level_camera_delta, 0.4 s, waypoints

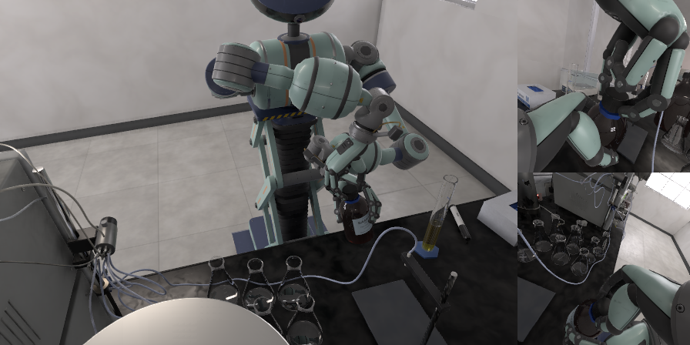R 186 558 648, 24 97 -8, -96 23 -13, 26, tips 10 22 124, 25 62 124, 6 66 126, -10 43 56. L 205 638 639, -8 64 -77, -92 25 30, 61, tips 16 -10 125, 21 -86 127, 4 -87 126, -13 -87 122. Camera 1594, -4 60 80, 100 6 0

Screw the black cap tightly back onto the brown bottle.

R500500501502505500485t513535488i496485494m499482492r500500500 L500498500498493500485t503461490i500514499m501521496r500505500
